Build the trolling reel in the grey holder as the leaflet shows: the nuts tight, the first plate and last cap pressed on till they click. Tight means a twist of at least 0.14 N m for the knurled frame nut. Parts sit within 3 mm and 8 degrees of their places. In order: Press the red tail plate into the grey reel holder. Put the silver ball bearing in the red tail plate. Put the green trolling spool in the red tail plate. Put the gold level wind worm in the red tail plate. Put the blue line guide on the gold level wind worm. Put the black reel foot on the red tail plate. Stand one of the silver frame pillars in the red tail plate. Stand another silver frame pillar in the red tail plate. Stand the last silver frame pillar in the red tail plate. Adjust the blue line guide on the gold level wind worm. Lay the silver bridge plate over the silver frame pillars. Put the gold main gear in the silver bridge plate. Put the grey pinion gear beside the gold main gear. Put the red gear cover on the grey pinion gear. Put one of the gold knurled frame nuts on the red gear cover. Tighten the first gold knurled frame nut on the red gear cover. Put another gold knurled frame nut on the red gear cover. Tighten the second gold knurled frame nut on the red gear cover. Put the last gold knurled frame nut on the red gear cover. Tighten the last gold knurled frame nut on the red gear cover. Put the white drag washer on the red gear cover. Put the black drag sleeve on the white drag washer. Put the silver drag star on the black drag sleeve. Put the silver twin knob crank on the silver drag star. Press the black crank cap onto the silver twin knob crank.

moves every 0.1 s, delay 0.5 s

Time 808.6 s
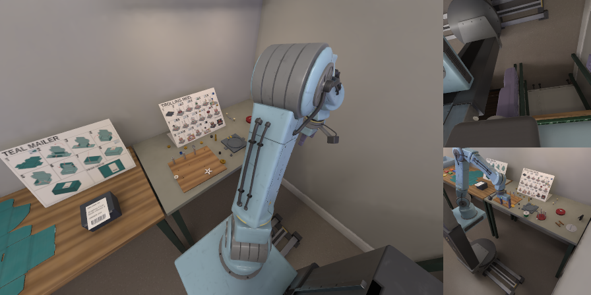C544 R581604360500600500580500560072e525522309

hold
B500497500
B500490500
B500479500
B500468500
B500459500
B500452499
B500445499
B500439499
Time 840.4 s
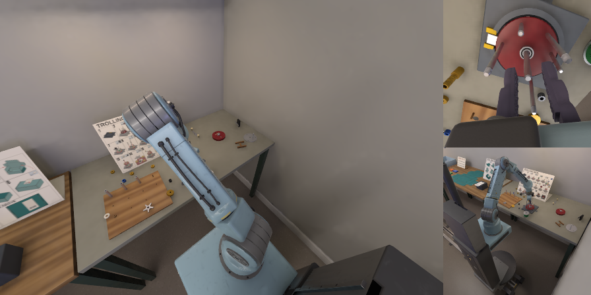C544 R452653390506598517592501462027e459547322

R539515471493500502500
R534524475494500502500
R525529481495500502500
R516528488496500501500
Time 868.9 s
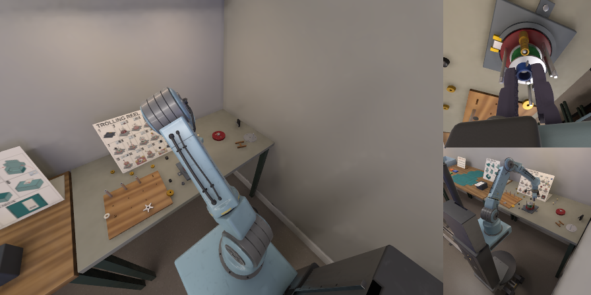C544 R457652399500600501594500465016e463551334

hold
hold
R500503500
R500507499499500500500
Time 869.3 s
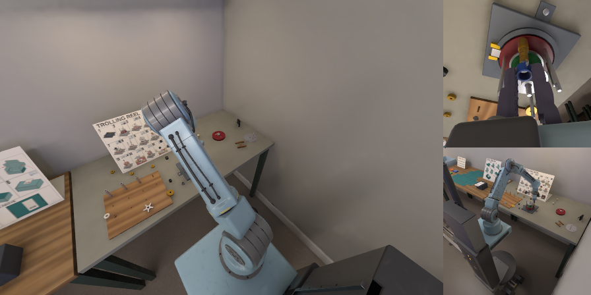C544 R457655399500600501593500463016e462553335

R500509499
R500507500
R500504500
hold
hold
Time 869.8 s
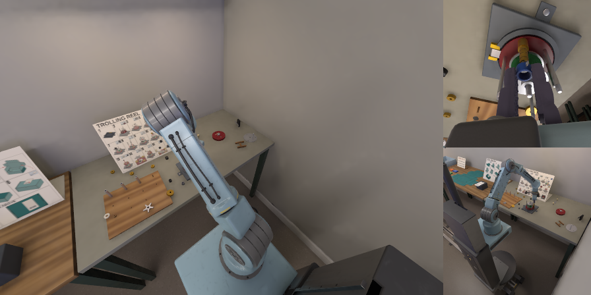C544 R457656399500600500593500463016e462553336

hold
R500505500
R500510500
R500514500
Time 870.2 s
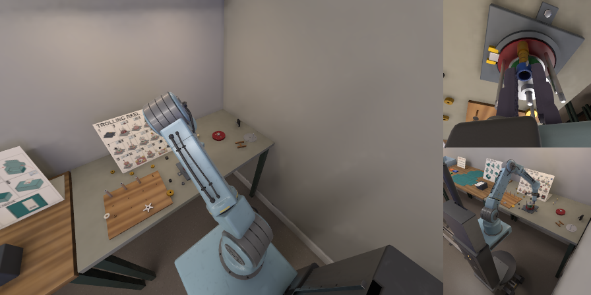C544 R457658399500600500593500463016e462554337

R500513500
R500510500
R500506500
R500503500
hold
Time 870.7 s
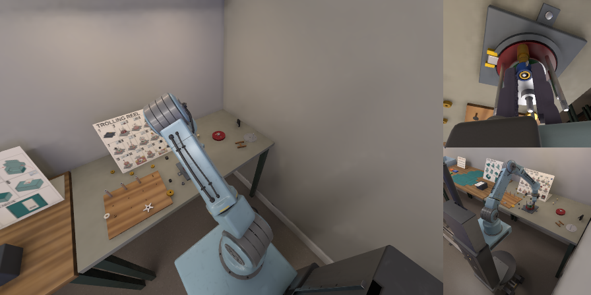C544 R457662399500600500593500463016e461556338

hold
hold
R500500500500500500510
R500500500500500500507
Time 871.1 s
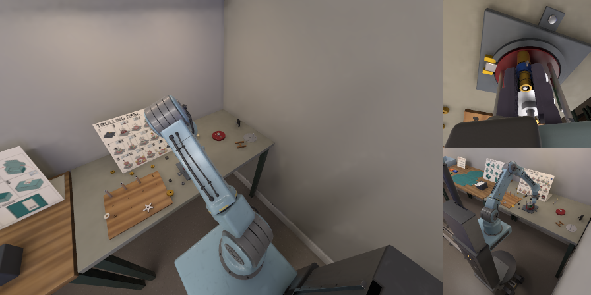C544 R457665399500600500593500463016e461558339

hold
hold
R500499501
R499498501
R499492501
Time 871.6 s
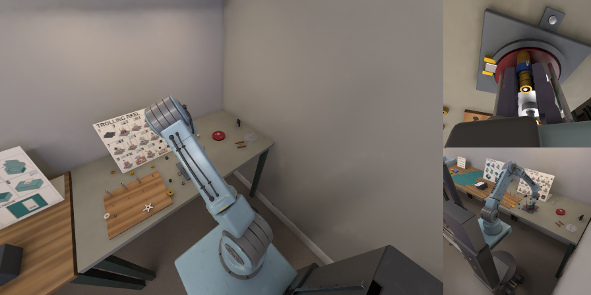C544 R457665399500600500593500463023e461558339

R499481500
R500469500
R500461499
R500463500
R499473500
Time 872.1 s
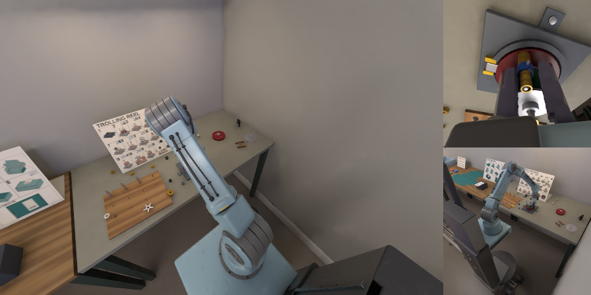C544 R457664399500600500593500463023e461557339

R500485501
R500494500
hold
hold
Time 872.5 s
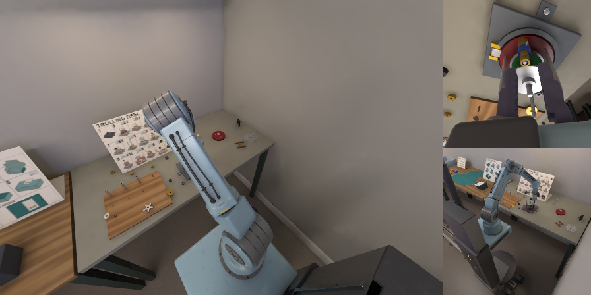C544 R457650399500600500593500463023e464550333

hold
B500496500
B500484500
B500468500
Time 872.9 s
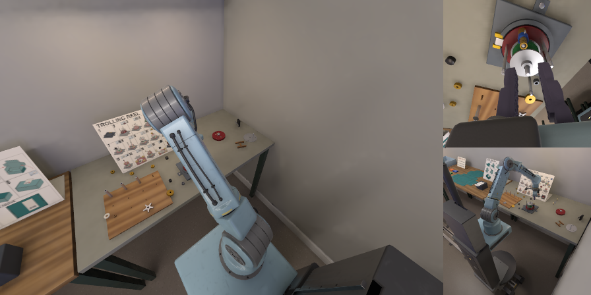C544 R457644399500600500593500463023e465548332

B500457500
B500456500
B500463500
B500478500
hold
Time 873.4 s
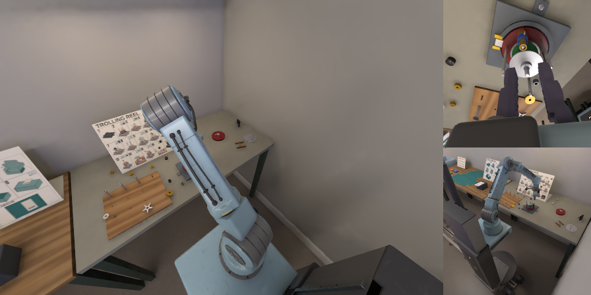C544 R457644399500600500593500463023e467548333

hold
hold
hold
hold
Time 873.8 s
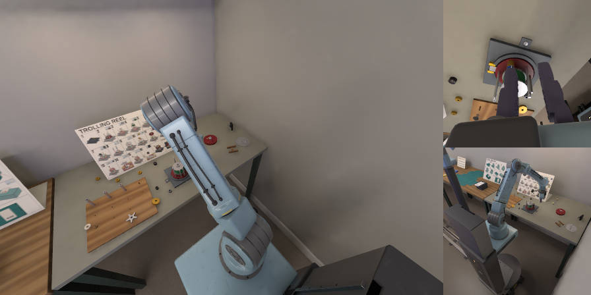C544 R456645399500600500593500463023e465548332

hold
R506500509499504501500
R512500518497510501500
R519500528496516502500
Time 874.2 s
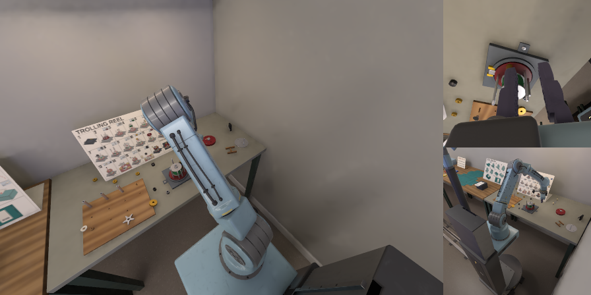C544 R457645399500600500593500463023e465548332

R522500534495520503500
R524500536494523504500
R524501535494524505500
R524501533495525506500
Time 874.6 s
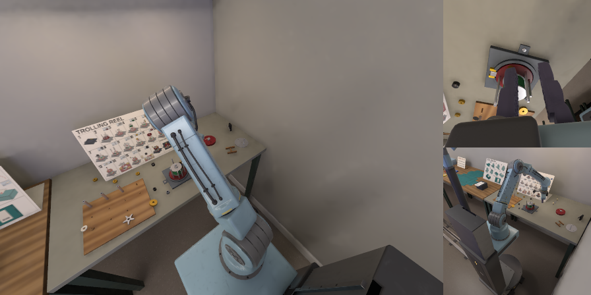C544 R459644402499600498590500456023e466550335

R523501532496526506500
R523501533496527507500
R522501531497527508500
R522501530498527508500
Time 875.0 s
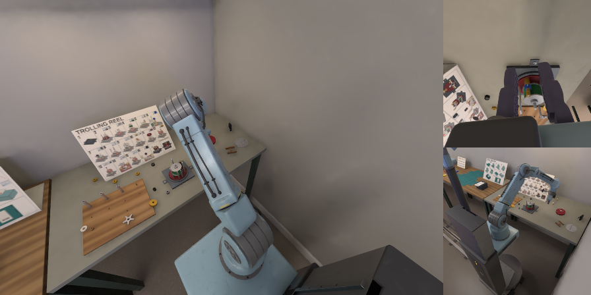C544 R469644417492599491571500429023e472558348

R522501530498527508500
R522502530499527508500
R522503528500527508500
R522503528501528509500
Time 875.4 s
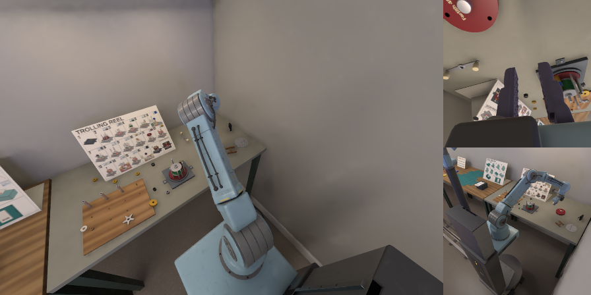C544 R479645431478597491538500407023e480567359

R522503528501528509500
R522503528502527508500
R522504528504527507500e507511507
R522504528505527507500
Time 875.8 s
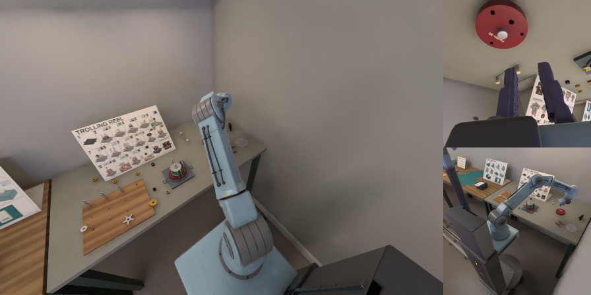C544 R489646444465594502497501400023e489573367

R521505528505527507500
R522506529505526506500
R522507529506526505500
R523509530507526505500
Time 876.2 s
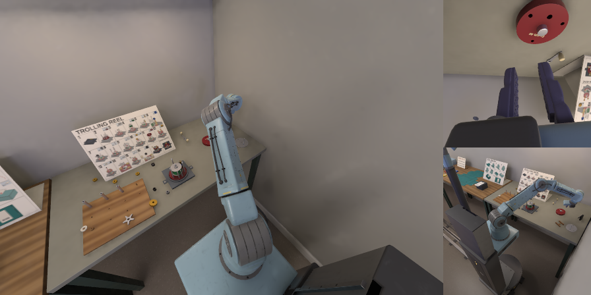C544 R499647456458588521457501410023e495579371

R522510530507524504500
R522513529506522503500
R518515525505519502500
R512514516504513501500
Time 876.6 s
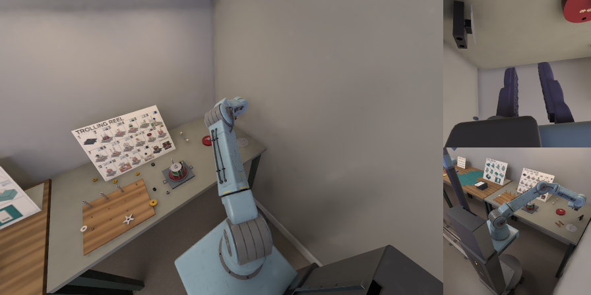C544 R508649468463582543425501434023e497584374

R507512509503508500500
R503507503
R500503500501501499500
hold
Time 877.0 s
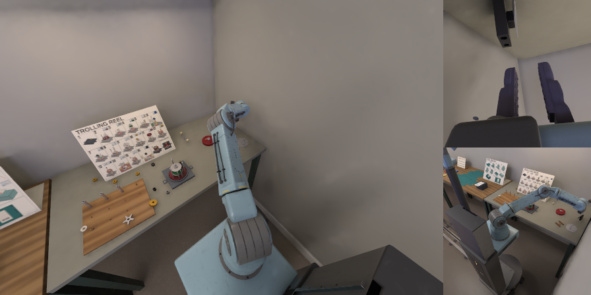C544 R517655480475576560408501461023e499593377

R499500500500500500500
hold
hold
R498503500500498500500
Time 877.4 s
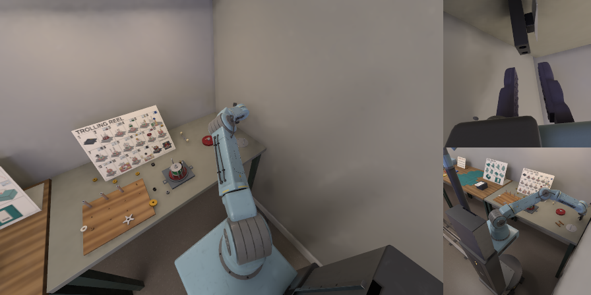C544 R520658482480574564405502468023e499596378

R497507500500497500500
R499511500
R500511500e498509502
R500509500
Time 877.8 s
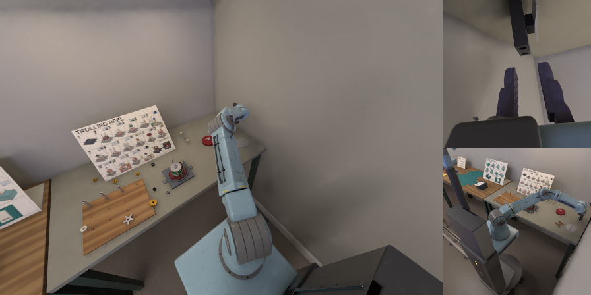C544 R519658482480574564405501468023e499596378

R499506500
R499502500
R499500499
R499500499500500500477
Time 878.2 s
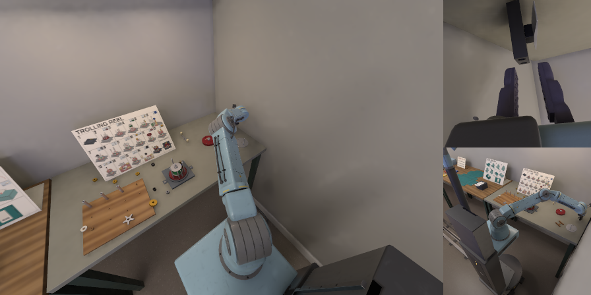C544 R519662482478574563406501466023e500599379

R499500500
hold
hold
hold
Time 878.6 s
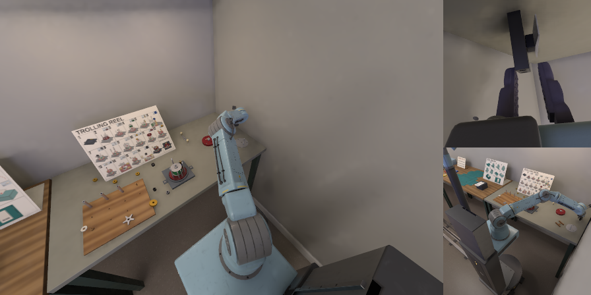C544 R518664482478574563406502466023e499600379

hold
hold
hold
R500488500500499500500
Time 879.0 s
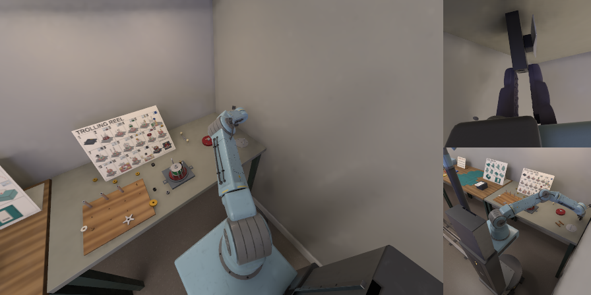C544 R518664482478574563406501466013e499600379

R500475499500497500500
R497462495500493500500
R494455491500489500500
R489452486500487500500
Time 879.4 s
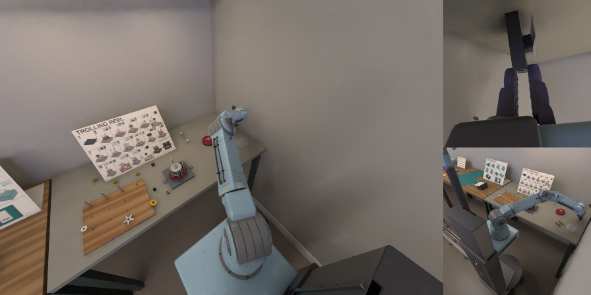C544 R518664482478574563406501466012e499600379

R486455481500486500500
R482462475500485500500
R479468469500485500500
R475476464500484500500e489466480
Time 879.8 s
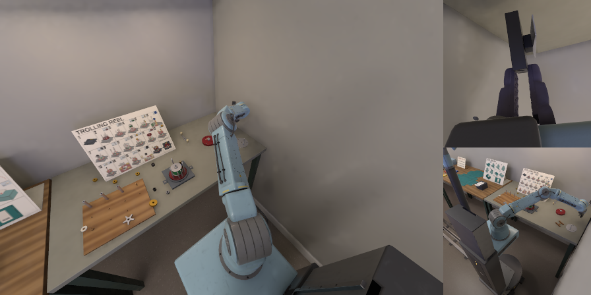C544 R517649480472574561410502457012e500590376

R473485462499483500500e489472481
R473494461499482500500
R472498460499482500500
R472500458500482501500
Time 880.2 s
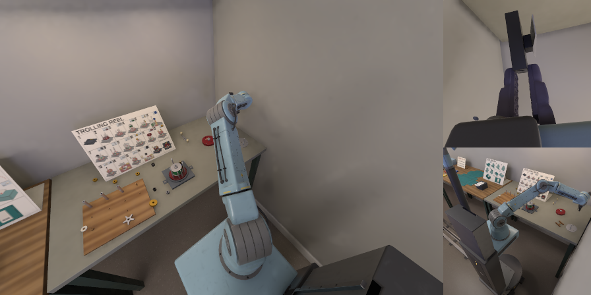C544 R509632470460574554421502439012e498574369

R472500459500482500500
R472500459499481500500
R471501459499481500500
R472501459500481500500
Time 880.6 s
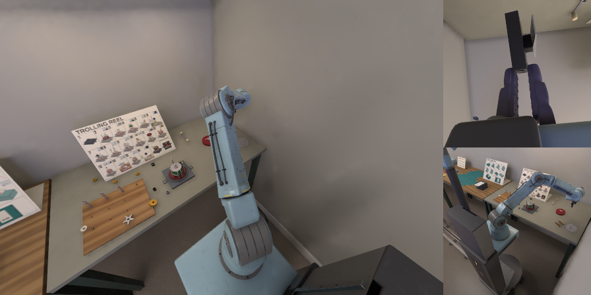C544 R498628453448574542439502421012e495562361

R473500459500481500500
R473501459499481500500
R473501459499481500500
R472501458500481500500e492489485
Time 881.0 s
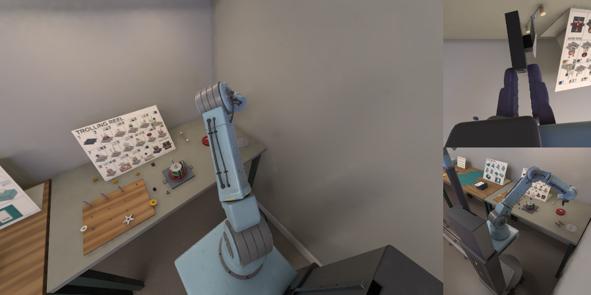C544 R486628435438574526463501407012e493553354

R473500458500482500500
R472501458499482500500
R473500459499482500500
R473500459500483500500
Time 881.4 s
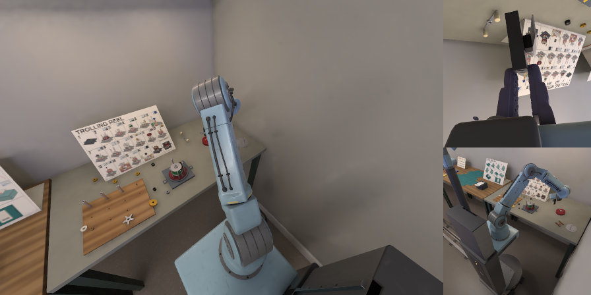C544 R474628418434574508489501401012e492547347

R472500457500483500500
R473500458500484500500
R474501459500485500500
R474507459499485500500
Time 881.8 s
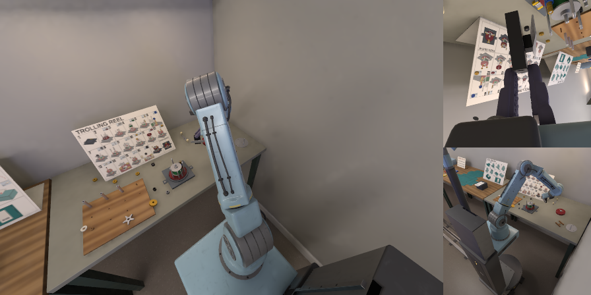C544 R462628401434574490516501401012e489542340

R476514463499486500500
R482525472500489500500
R488531479500490500500
R494527489500493500500
